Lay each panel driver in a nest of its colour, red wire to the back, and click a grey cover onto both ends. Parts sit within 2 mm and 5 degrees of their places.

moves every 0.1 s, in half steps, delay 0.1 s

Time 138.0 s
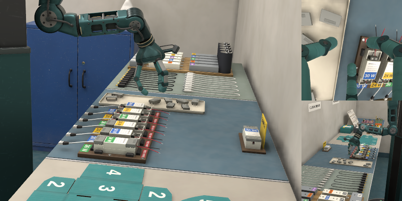C517 R514599611525594477462487408057t500464652i532518652m468519653e427542601

R508528575492472499500
R506530554496480501500
R504528535497488502500
R502520516498494501500
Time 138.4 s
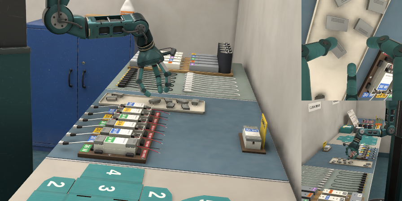C517 R516604625529593476479482404057t500464652i532518652m468519653e433543600

hold
hold
hold
R499510498
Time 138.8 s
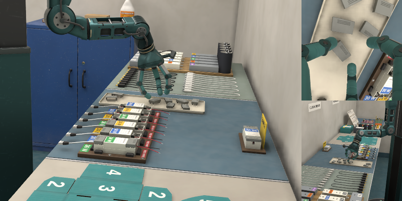C517 R516606626529593476481481404057t500464652i532518652m468519653e434543600

R499522498
R500526500
R501520502t500503500i498499500m503498499
R501512502t500505500i496498500m505497499
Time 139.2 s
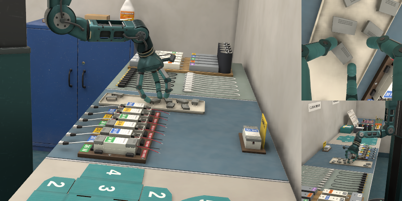C517 R516610626529593476481481404057t500464652i532518652m468519653e434543600

R500506500m505497500
Rt500505500i496498500m504498500
Ri496498500m504498500
Rt500501500i499499500m501499500
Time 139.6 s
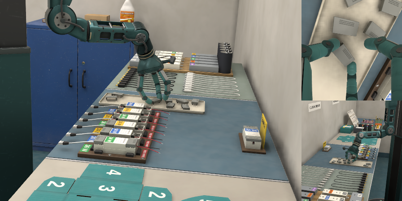C517 R516611626529593476481481404047t500469653i527516652m472516653e435543600

Rt500503499i497498499m505497498
Rt500506498i495497498m508495497
hold
Rt500507498i496498499
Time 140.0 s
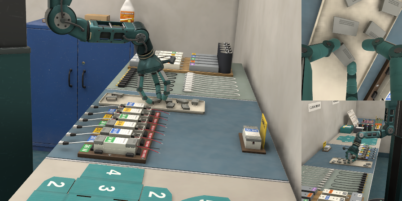C517 R516611626529593476481481404043t500469652i524514651m473516652e435543600

hold
R500498500t500506498
R500486500502500499500
R499470496
R496456482500494497500
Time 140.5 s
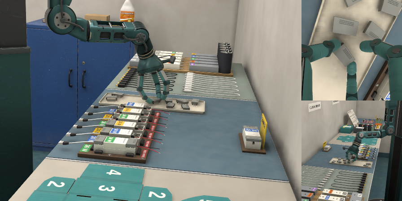C517 R516610626529593476481482404040t500470652i521512650m473516652e434543600

R494452466499486498500
R493456445496474501500
R491466426495468504500
R491476416495464504500
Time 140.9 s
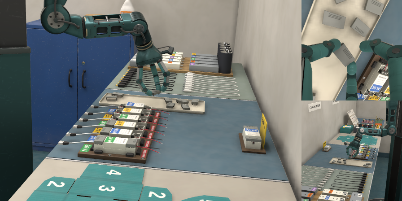C517 R515600618533592479493481402040t500470652i521512650m473516652e429543601

R491486413497462502500
R489494415498462501500
R490500419498464501500
R490506429500470500500
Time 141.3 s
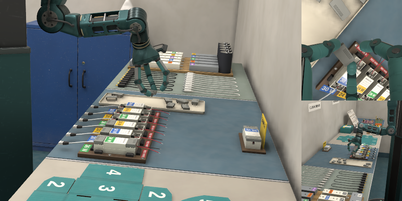C517 R512598601536592488519480404040t500470652i521512650m473516652e431543604

R492514441500474500500
R494520456501480502500
R498522471501488502500
R499514486501494502500
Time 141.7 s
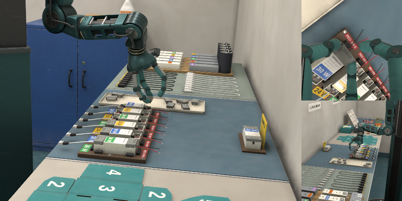C517 R511600591538592495534481408040t500470652i521512650m473516652e434543604

R499506496
R500500500498500501500
R500500500
R500500500
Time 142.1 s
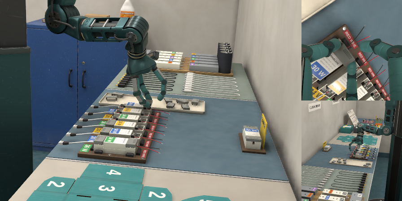C517 R511602589537593496537482409040t500470652i521512650m473516652e436543603

R500504500
R500510500t500504499m506497499
R500514500t500501500m502499500
R500512500t500499500m499500500
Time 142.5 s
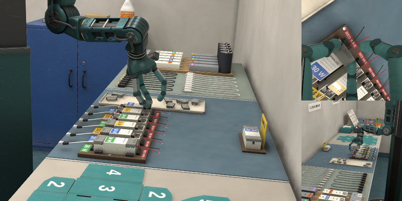C517 R511603589537593496537481409040t500470652i521512650m473516652e436543603

R501510502t500499500i501501500
Rt500498499i502501500m498501499
R500504500t500498499i503502500
Rt500495500i507504501m496502500
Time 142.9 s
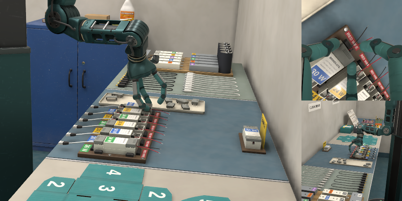C517 R511605589537593496537481409044t500468652i522513650m471516652e436543603

Rt500496500i507504501
Ri507504501m498501500
R500496500i504503501
R500488500
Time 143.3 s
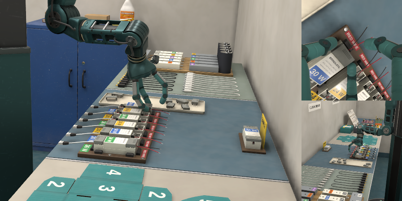C517 R511605589537593496537481409053t500463652i529517651m469518652e436543603

R501476502
R513466513i501501501
R526462528
R550468548501500502500
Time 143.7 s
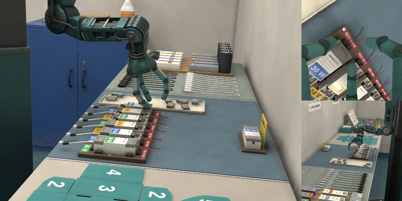C517 R512601590537593496537481409056t500463652i531518652m468518652e436543603

R567478567502500503500
R584486582505500504500
R590494587505502506500
R592502588503504508500
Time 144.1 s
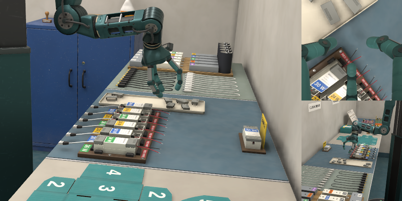C517 R526596605535594497537484408057t500463652i532518653m468518652e450542600

R592510588503504508500
R588518586502506506500
R583524580501508507500
R566530565501506507500
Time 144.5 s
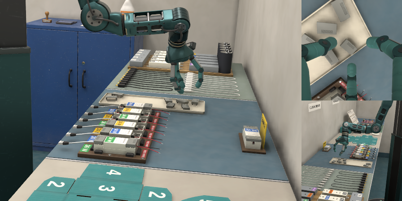C517 R543598620530595497535486407057t500463652i532518653m468518652e465539603

R550534548499504506500
R529536528500504503500
R515530513
R505518504500500500500
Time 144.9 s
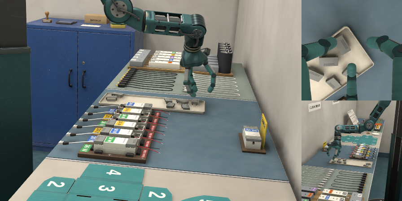C517 R554605631525597495531487406057t500463652i532518653m468518652e481532608

hold
hold
hold
R500506497500506500500
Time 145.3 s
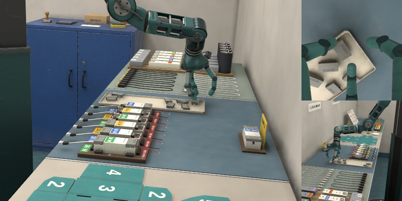C517 R554606632525597495531487406057t500463652i532518653m468518652e482531608

R502512496500510500500
R500514497
R500512497
R498508491
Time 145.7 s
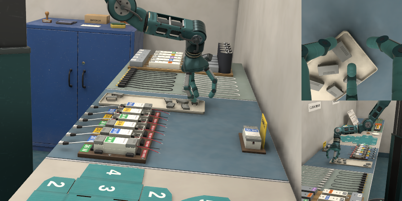C517 R554609631525597494527487405057t500463652i532518653m468518652e482531608

R496504482
R494502476
R494502476
R497506487
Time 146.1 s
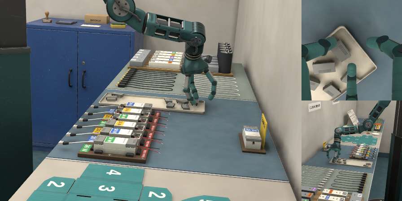C517 R554610627525597494527487405057t500463652i532518653m468518652e481532607

R500510500t500502501i497498500m502499501
R501512504t500504501i495497500m504498501
R501508504m504498500
R501504502t500505500i495497500m505497500
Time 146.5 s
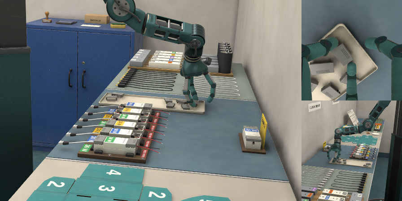C517 R553611627525597494527487405051t500466653i529517653m470517653e482532607

Rt500503499i497498499m503498499
R500500500t500506498i493496498m507496498
Rt500506498i494496497m508495497
Rt500506498
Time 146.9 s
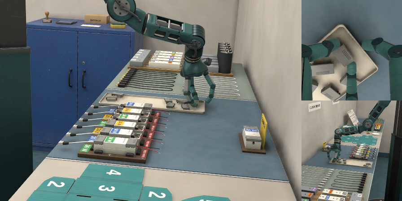C517 R553612627525597494527487405043t500469652i523513652m473516652e482531607

Ri497498499
R500498500
R500486500
R497472500500498497500
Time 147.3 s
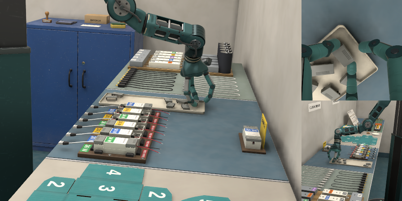C517 R554611627525597494527487405039t500469652i519511650m474515652e482531607

R489460493499486493500
R478456484496472488500
R464460473488450481500
R449466464483434475500
